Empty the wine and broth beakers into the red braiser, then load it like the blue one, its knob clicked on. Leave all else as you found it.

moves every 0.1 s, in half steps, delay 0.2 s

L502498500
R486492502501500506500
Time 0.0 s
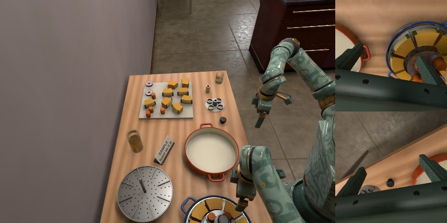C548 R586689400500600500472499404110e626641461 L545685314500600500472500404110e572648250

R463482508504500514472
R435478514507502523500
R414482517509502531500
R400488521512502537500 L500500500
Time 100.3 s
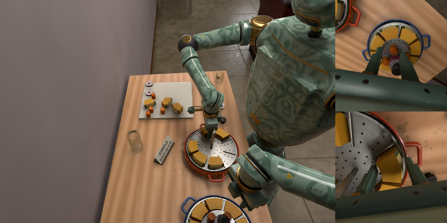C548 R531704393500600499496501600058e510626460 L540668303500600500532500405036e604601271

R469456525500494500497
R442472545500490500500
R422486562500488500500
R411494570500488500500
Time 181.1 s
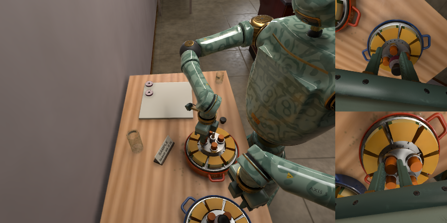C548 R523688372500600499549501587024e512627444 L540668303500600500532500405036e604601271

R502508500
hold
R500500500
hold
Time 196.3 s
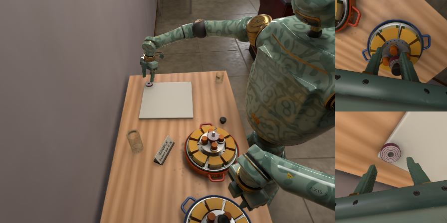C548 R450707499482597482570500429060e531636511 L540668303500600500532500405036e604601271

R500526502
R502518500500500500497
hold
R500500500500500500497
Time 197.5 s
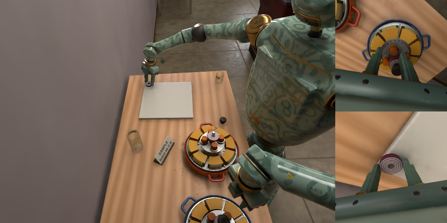C548 R451715499482597482570500429046e530640508 L540668303500600500532500405036e604601271

R522446468500488500500
R540450441500480500500
R551454422498474500500
R557458411498472500500
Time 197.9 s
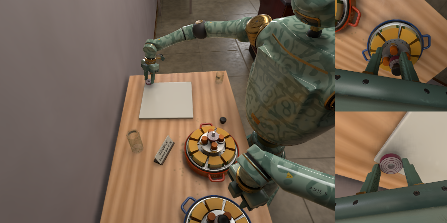C548 R452708496482597481573500432045e532636512 L540668303500600500532500405036e604601271

R561462406500472500500
R561466404500472498500
R561468404498470498500
R561468406498470498500
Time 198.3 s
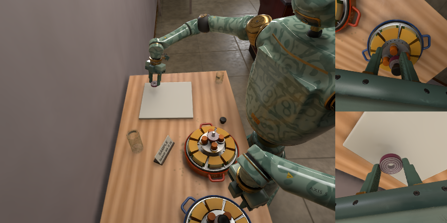C548 R464699478485597478585501447045e537632519 L540668303500600500532500405036e604601271

R561468406500470500500
R562468404500470500500e484492486
R562470404500472498500
R561468404498472498500
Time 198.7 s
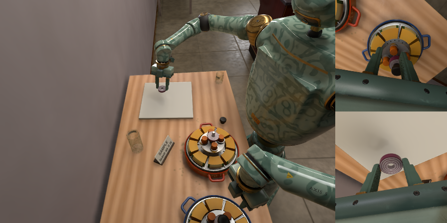C548 R476693459490597476594501466045e537630518 L540668303500600500532500405036e604601271

R561470406498470498500
R561468406500470500500
R561468406500472500500
R561470404500472500500
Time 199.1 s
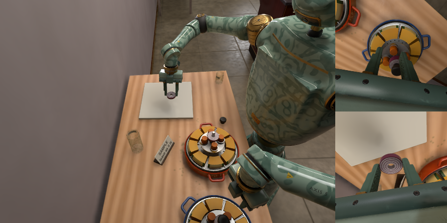C548 R491686436497597474599501489045e529630511 L540668303500600500532500405036e604601271

R561470406498470498500
R561470406498470498500
R561470408500472500500e458492423
R563470406500472500500e459488415
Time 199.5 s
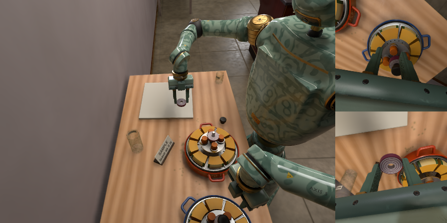C548 R502680419501597474600501508045e523631502 L540668303500600500532500405036e604601271

R563470406500472500500
R561472406500472500500
R561474406500472500500
R561476408498472498500
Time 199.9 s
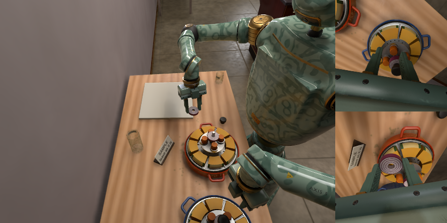C548 R515674399506597476596501528045e514629484 L540668303500600500532500405036e604601271

R558484415498472498500
R550494426500476500500
R535512450500484500500
R519526475498492500500
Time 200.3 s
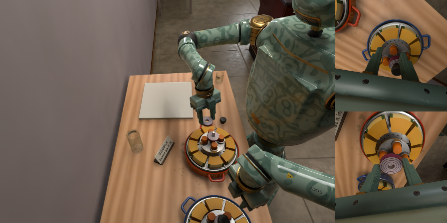C548 R527669380512597477588500547045e510627463 L540668303500600500532500405036e604601271

R505522493498496500500
hold
hold
hold
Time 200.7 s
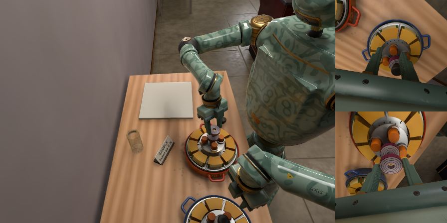C548 R532673372513597479584500554045e511629455 L540668303500600500532500405036e604601271

R502500500
R500506500
R500510502500500498500
R500510502
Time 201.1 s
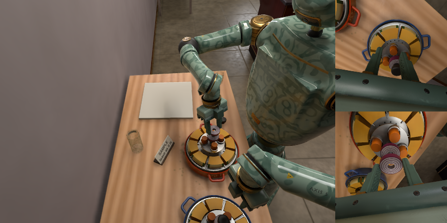C548 R532673372513597478584501554045e511629455 L540668303500600500532500405036e604601271

R502510500
R502510500
hold
R500502502
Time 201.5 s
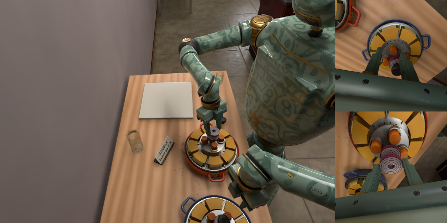C548 R532676372514597478584500554045e511631455 L540668303500600500532500405036e604601271

hold
hold
hold
R502512500
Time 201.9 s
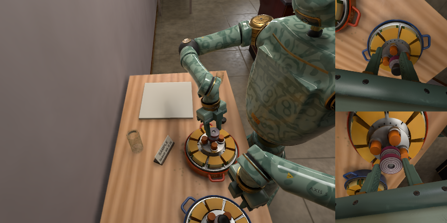C548 R532677372514597478584500554045e511631455 L540668303500600500532500405036e604601271

R500524500500500502500
R500524500
R500516502
R502508502
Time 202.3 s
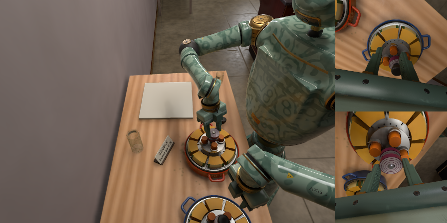C548 R532679372514597478584500554045e511633455 L540668303500600500532500405036e604601271

hold
hold
R500500500500500500513
R500498500
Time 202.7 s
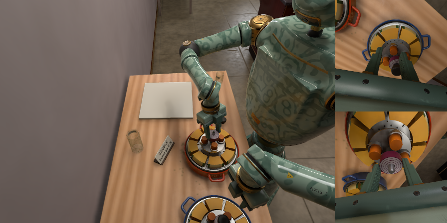C548 R532681372513597478584501554046e512634455 L540668303500600500532500405036e604601271

R500496500
R502492500
R500478502500498500500
R496464511500494500497
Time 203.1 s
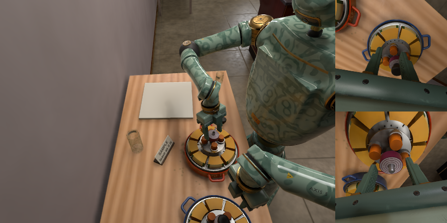C548 R532681372513597478584501554059e512634455 L540668303500600500532500405036e604601271

R485472537500486500500
R479492566500476500497
R489520589500470500500
R509540598500466500497
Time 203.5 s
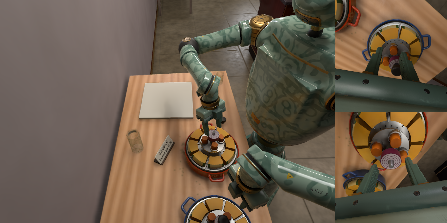C548 R530676375514597479581501558056e511630458 L540668303500600500532500405036e604601271

R535554596502464500500
R551556585502464500500
R564558577502462500500
R571558572500464500500
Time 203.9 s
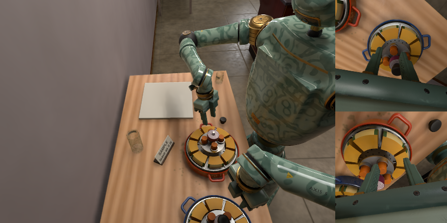C548 R532683394518597483565501576050e512632476 L540668303500600500532500405036e604601271

R575560568500464500500
R570562564502466500500
R555556555502470500500
R535544543502478500500
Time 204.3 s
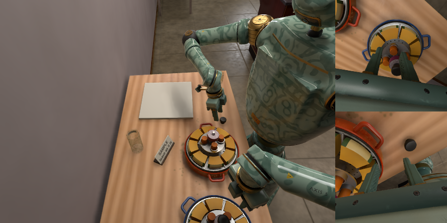C548 R546696410522597488543501590050e517637487 L540668303500600500532500405036e604601271

R518526526500488500500
hold
hold
hold
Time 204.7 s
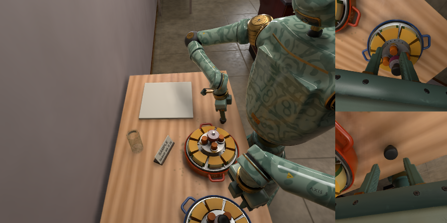C548 R554705419523597493527501596050e520641491 L540668303500600500532500405036e604601271

hold
hold
R500500498
hold
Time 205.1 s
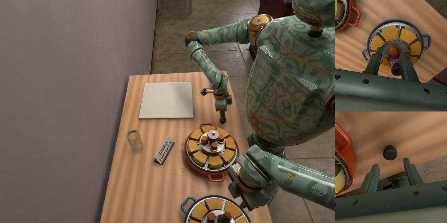C548 R554706419523597493527501596050e520641491 L540668303500600500532500405036e604601271

R500500500
hold
hold
R500518502500498498500
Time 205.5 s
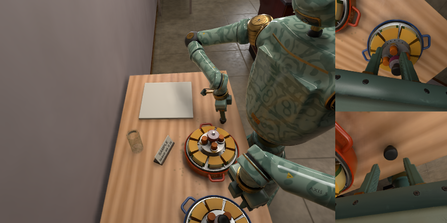C548 R554706419523597493527501596050e520641491 L540668303500600500532500405036e604601271

R500538502502498498500
R500546502e503516495
R502542502500500500493
R502530502
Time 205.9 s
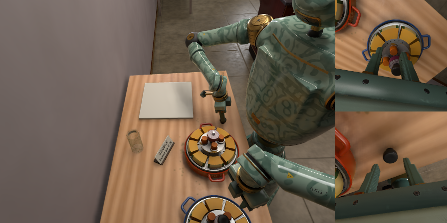C548 R554710419524597493526500596050e520643491 L540668303500600500532500405036e604601271

R502518502500500500493
R500508500
R500502500500500500493
hold
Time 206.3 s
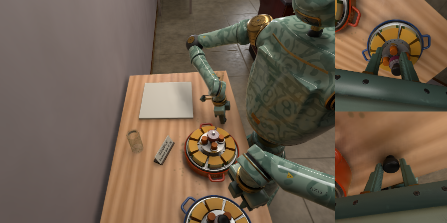C548 R554716419524597493526500596035e521645490 L540668303500600500532500405036e604601271

R500500500500500500493
hold
R500494500500500500490
R500472500500500500490
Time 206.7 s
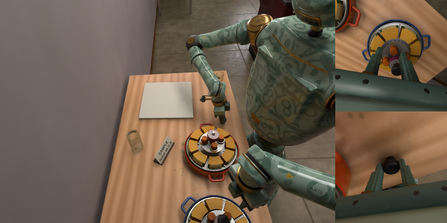C548 R554717419525597494526500596032e521646490 L540668303500600500532500405036e604601271

R497448494500500500490
R488428475
R479418453500500500500
R472418435
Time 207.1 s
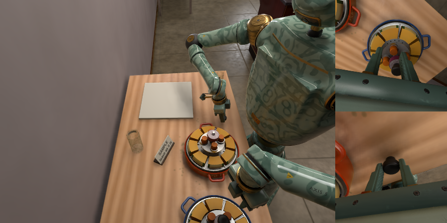C548 R554711419524597493526500596032e520643490 L540668303500600500532500405036e604601271

R467422426
R464424422
R462426421
R462428421
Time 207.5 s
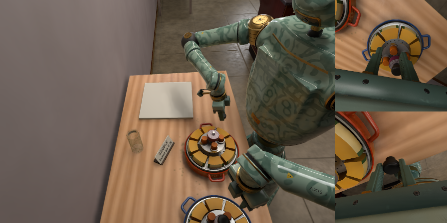C548 R548694407524597494526500597032e514636480 L540668303500600500532500405036e604601271

R462428421
R464428418
R464432420
R467446428
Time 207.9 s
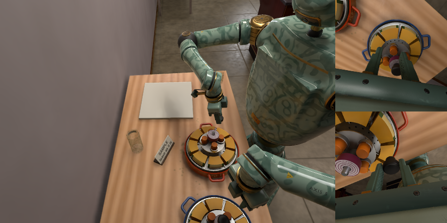C548 R539677388525597494526499597032e510624460 L540668303500600500532500405036e604601271

R473466441
R483498464498502502500
R491524483
R497524496
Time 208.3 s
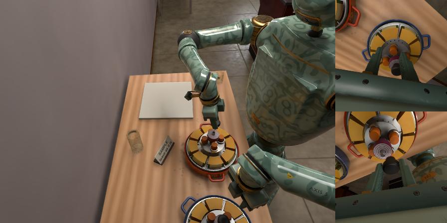C548 R533667374525597494526499597032e510619449 L540668303500600500532500405036e604601271

hold
hold
hold
hold
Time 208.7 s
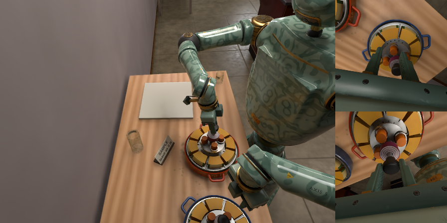C548 R532671373524597493527500596032e511621449 L540668303500600500532500405036e604601271

hold
hold
hold
R502502502
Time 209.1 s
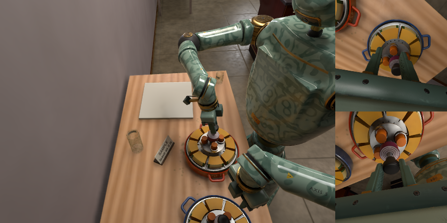C548 R532671373524597493527500596032e511621449 L540668303500600500532500405036e604601271

R502506500500500498500
R500508500
R500510500
R500510500
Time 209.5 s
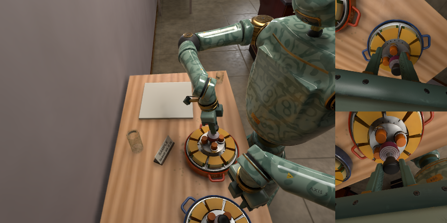C548 R532672373525597493527500596032e511621449 L540668303500600500532500405036e604601271

R502510500
R502508500
hold
R500500502
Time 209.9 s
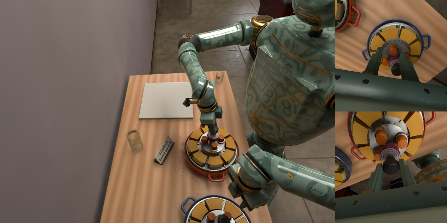C548 R532674372525597493527500596032e511622449 L540668303500600500532500405036e604601271

hold
hold
R500506502
R500512502
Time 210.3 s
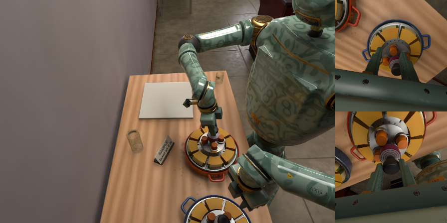C548 R532674372525597493527500596032e511623449 L540668303500600500532500405036e604601271

R500516502
R500516502
R500524502
R500530502
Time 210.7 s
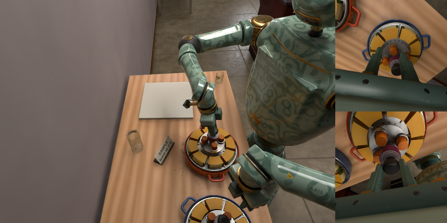C548 R532676372525597493527500596032e511624449 L540668303500600500532500405036e604601271

hold
hold
hold
R501520504
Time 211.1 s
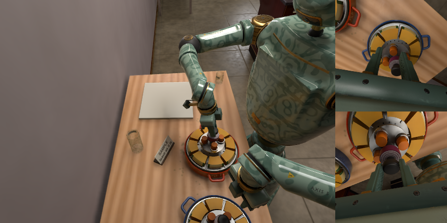C548 R532676372525596492527501596032e511624449 L540668303500600500532500405036e604601271

R500512502
R500504502
R500498502
R500496502
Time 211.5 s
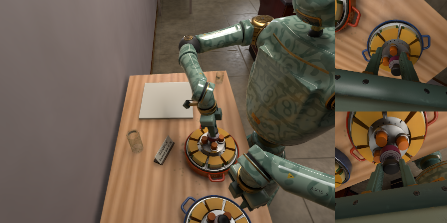C548 R532676372525596493527500596032e511624449 L540668303500600500532500405036e604601271

hold
hold
R500494502500500500513
R500492502
